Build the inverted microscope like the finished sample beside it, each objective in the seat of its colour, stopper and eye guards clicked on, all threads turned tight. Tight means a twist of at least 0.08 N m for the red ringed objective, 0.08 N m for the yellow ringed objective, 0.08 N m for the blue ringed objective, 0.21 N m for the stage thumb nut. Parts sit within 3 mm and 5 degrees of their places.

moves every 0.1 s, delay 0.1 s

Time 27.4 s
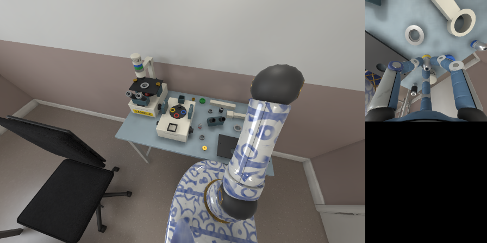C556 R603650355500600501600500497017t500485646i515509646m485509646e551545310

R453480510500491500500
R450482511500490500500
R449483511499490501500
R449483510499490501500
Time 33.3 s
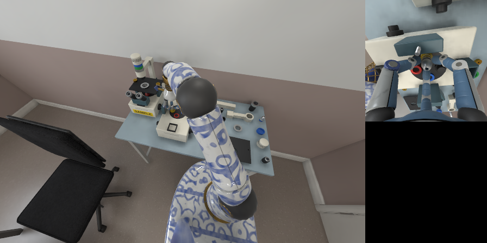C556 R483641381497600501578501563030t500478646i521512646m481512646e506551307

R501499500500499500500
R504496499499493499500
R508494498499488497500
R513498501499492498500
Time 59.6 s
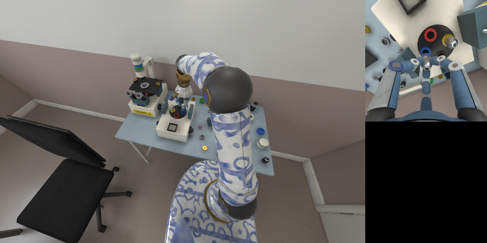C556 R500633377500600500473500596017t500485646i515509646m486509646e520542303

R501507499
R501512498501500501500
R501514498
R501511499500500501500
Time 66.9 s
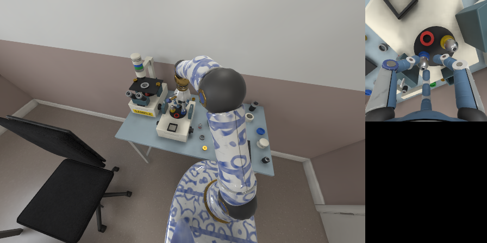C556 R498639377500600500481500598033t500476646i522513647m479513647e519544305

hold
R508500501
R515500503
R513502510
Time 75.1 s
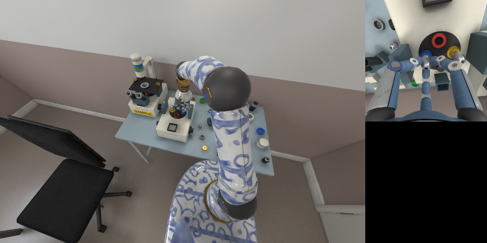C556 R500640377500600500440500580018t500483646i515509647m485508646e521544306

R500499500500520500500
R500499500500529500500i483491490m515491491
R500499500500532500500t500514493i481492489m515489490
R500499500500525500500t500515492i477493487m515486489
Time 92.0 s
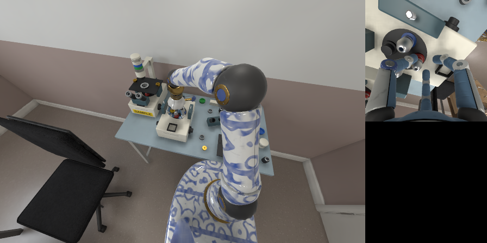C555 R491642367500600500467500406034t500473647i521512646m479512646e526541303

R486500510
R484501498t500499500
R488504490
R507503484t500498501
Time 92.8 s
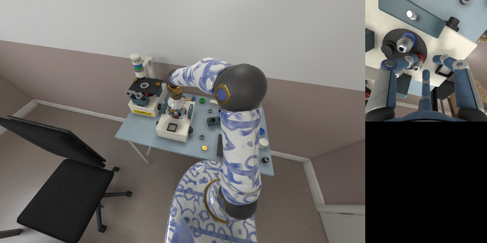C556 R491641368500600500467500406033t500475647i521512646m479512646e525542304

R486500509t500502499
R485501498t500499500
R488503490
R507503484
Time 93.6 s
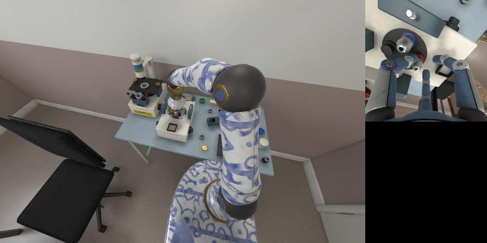C555 R491642367500600500467500406035t500473647i521512646m479512646e525541303

R500499506t500503499
Rt500499500
Rt500498501
R499500501
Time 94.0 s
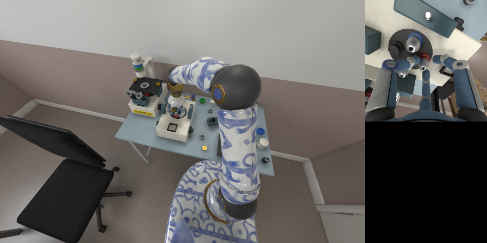C556 R491641369500600500467500406032t500476646i521512646m479512646e525542305

R493499503
R486500504
R484503497
R489504489
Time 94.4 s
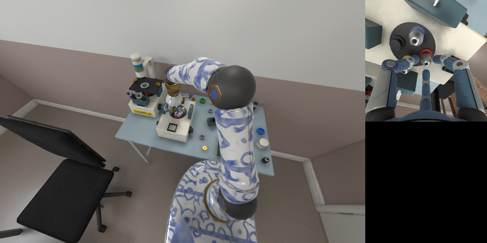C556 R487642370500600500467500406033t500475646i521512646m479512646e524544306

R507502484
R524500484
R522499497t500507498
R505497512t500511497
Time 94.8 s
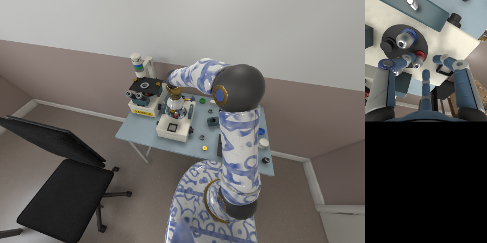C555 R491642366500600501467500406035t500472647i521512646m479512646e526541303

R491498517t500507498
R486499510t500502499
R484501498t500499500
R488504489t500498501
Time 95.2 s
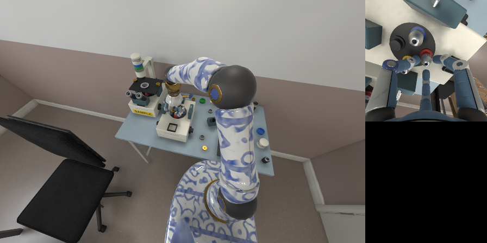C556 R487641370500600500467500406032t500477646i521512646m479512646e524544307

R507503484
R524500484
R522499496
R505497512t500511497
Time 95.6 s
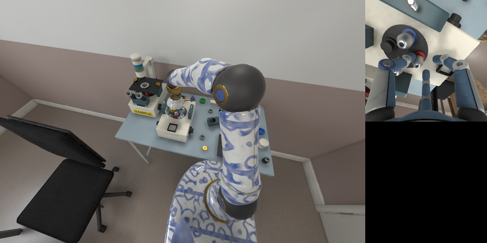C556 R491642365500600501467500406037t500469648i521512646m479512646e525541303

R491498517t500507498
R486500510t500502499
R484501498t500499500
R487503489t500498501
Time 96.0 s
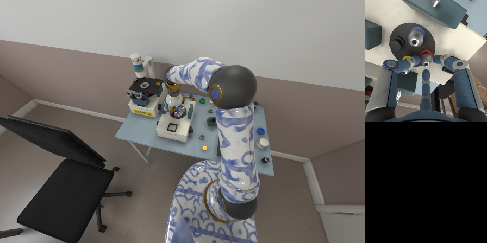C556 R487642370500600500467500406032t500477646i521512646m479512646e524544307

R507503484t500498501e501491487
R524501484
R522499496
R505497512t500512497
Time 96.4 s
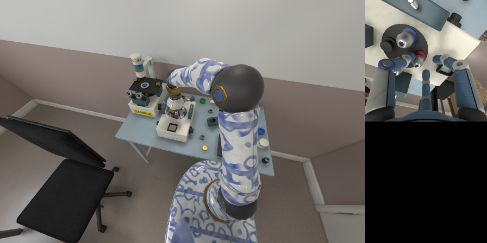C556 R490642365500600501467500406038t500468648i521512646m479512646e525541303

R491497517t500508498
R486499510t500502499
R485502498t500499500
R488504490
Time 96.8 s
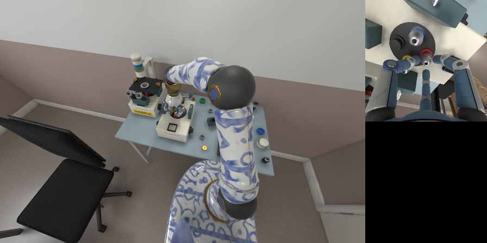C556 R487641370500600500467500406032t500477646i521512646m479512646e524544306

R507503484
R525500484t500500501
R523499496t500506499
R505497512t500511497
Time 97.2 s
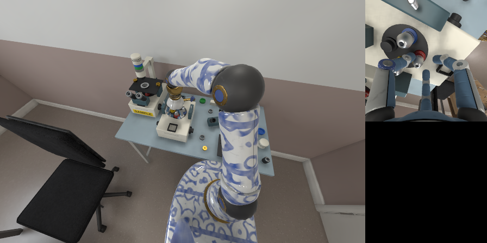C556 R490642365500600500467500406037t500469648i521512646m479512646e525541303

R491497517t500507498
R486499510t500502499
R485502498t500499500
R488505490
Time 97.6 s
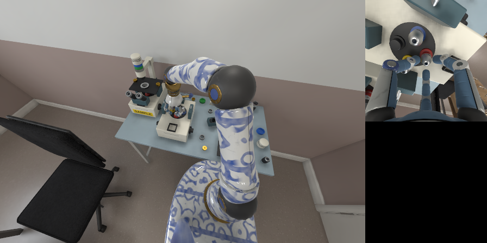C556 R486642370500600500467500406032t500477646i521512646m479512646e523544307

R507503484
R524500484
R522498496t500506499
R506496512t500511498
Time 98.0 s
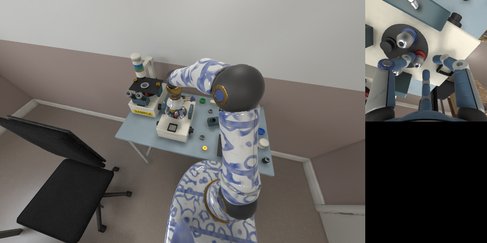C556 R491642366500600500467500406036t500471647i521512646m479512646e526541303

R491497517t500507498
R486500510t500502499
R484502498t500499500
R488504489
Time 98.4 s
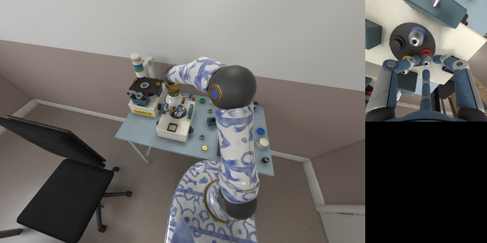C556 R487642370500600500467500406032t500477646i521512646m479512646e524544307

R507503484
R524500484
R523498496
R511496510t500512497
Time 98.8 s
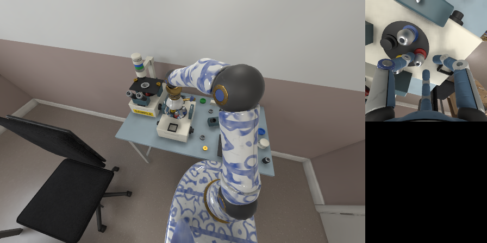C556 R490642365500600500468500405039t500467648i521512646m479512646e526541303

R499497514t500508498
Rt500502500
Rt500499500
hold
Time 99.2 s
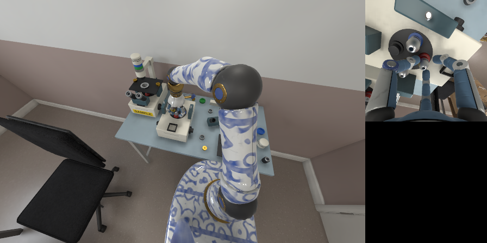C556 R491641369500600500467500406032t500476646i521512646m479512646e526542306

R499500501t500499500
R493500503
R486500504e490505503
R484502497
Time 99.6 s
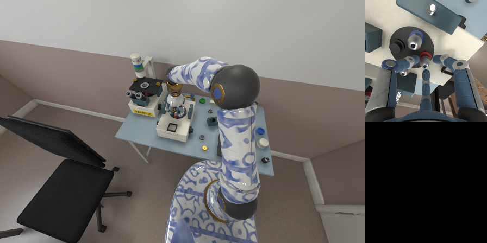C556 R489641370500600500467500406033t500475646i521512646m479512646e525543306

R488504489
R507503484
R524500484
R524499497
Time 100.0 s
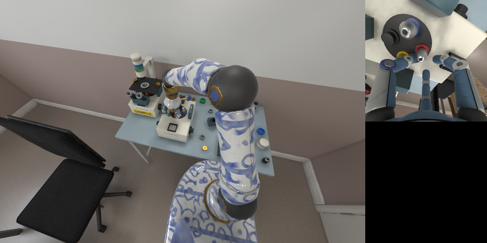C556 R486642366499600501468501405038t500468648i521512646m479512646e524542304

R513497510t500513497
R497499516t500509498
R493504510t500502500
R496503504t500499500
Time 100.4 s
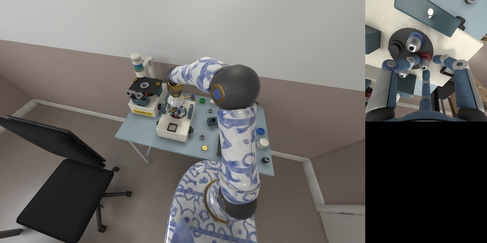C556 R490642370500600500467500406032t500477646i521512646m479512646e525543305

hold
hold
Rt500502500i499499500m502499500
Rt500504500i497498500m504498500
Rm504498500
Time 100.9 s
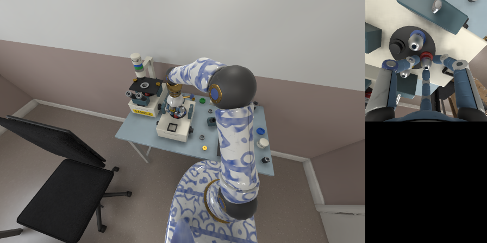C556 R489643371500600500467500406029t500478646i520511646m480511647e524544307

Rt500504500i496498500m504498500
Rt500504500i496498500m504498500
Rt500504500m504497500
Rt500499500i501500500m504497500
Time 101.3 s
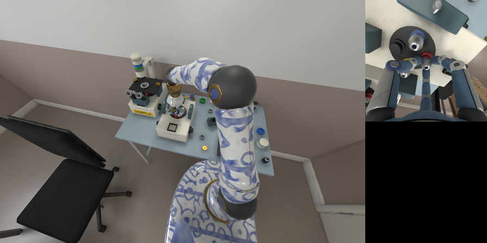C556 R489643371500600500467500406021t500482647i517510647m484509647e524544307

Rt500503499i495497498m505497498
Rt500510495i487492493m512493492
Rt500514494i483491491m516491490
R501500500500502500500t500512494
R501499500500513500500i485491492
R500499500500526500500
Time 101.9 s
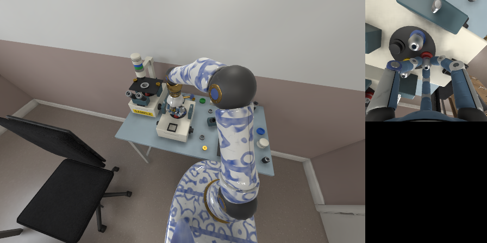C556 R489643371500600500466500406018t500483646i516509646m486508646e524544307

R501499500500531500500t500513494i482491490m516489490
R501499500500530500500t500515492i478491488m517486488
R501499499500519500500t500517491i475492486m517484487
R500499499500507500500t500516492i475494487m516482487
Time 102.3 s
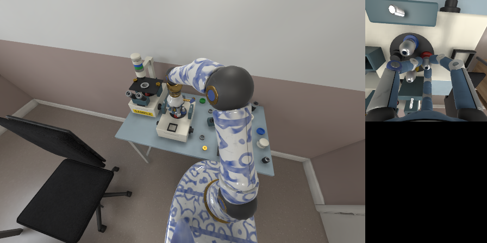C556 R489643371500600500431500428018t500483646i518505646m489512646e522543306

Ri474496487m515481487
Rm514480487
Rt500514493i475498489m512480489
R501499499500495500500t500512495i478501491m509481491
R501499499500490500500t500508496i486497494m509489494
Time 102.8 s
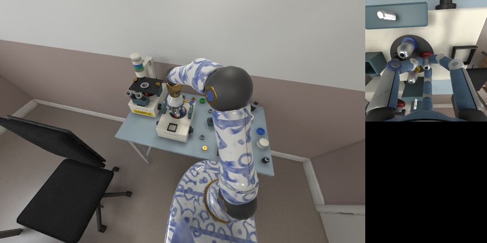C556 R489643371500600500427500432018t500483646i518504646m489512646e522543305

R501499500500493500500t500503498i495500498m503496498
Rt500500499i501499500m501501500
Rt500499500i502500500m500501500
Rt500499500i502500500m500501499
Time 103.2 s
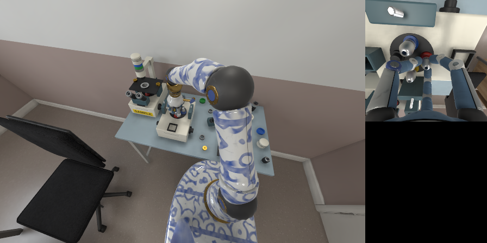C556 R489643371500600500434500425021t500482646i519505646m487513647e523543306

Rt500498500i502501500m499501499
Rt500495500i503503500m495502499
Ri502504500m492501500
Rt500497501i501505501m493499501
Rt500498501
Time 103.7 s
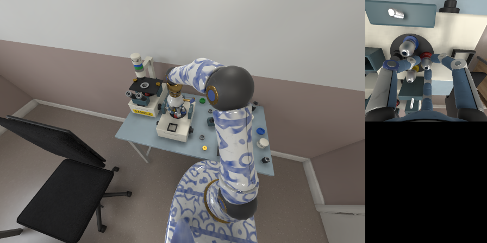C556 R489643371500600500434500425031t500477646i522509646m481514646e523543306

Ri500503500
hold
hold
R500493500
R500483500
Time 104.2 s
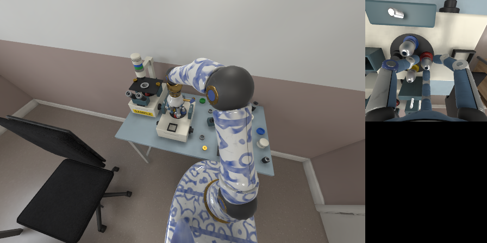C556 R489643371500600500434500425034t500475647i522512646m479513647e523543306

R500470499
R502461500
R510462500499503500500
R520470501499506500500t500497500i502501500m498501500
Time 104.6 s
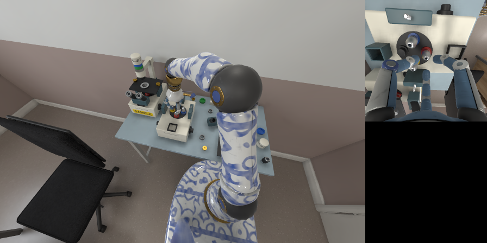C556 R490630371500600501434500425034t500475647i522512646m478513647e524540302

R532483502500509500500t500491500i507504500m493504500
R542495502500512500500t500487500i512507500m488506500
R549502502500514500500t500484500i515509500m485508500
R551506502500515500500t500486500i513508500m487507500e511495494
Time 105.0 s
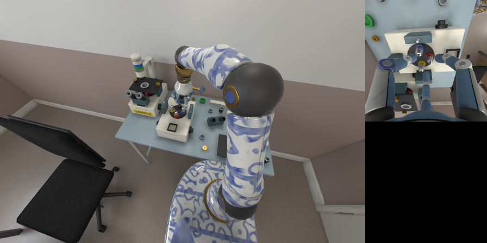C556 R506622371500600500423500437054t500464647i530517647m470518647e532536296

R552507502499515499500
R553507503499515499500
R553507503500515500500
R552507502500515500500
